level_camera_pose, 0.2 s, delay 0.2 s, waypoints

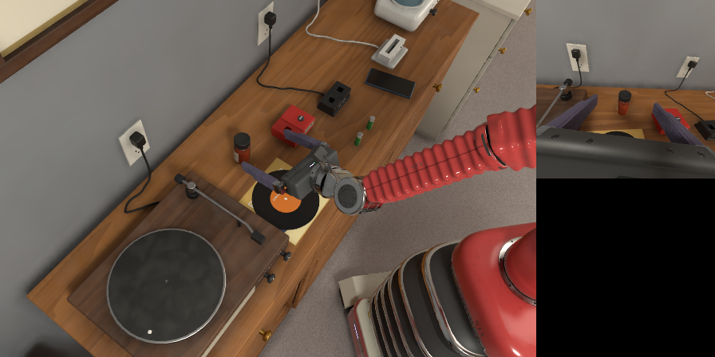R 39 874 595, -63 42 65, 72 0 70, 128. Camera 1016, 4 86 51, 100 -4 0
R510719399437542565572500570128

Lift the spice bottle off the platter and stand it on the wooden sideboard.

done
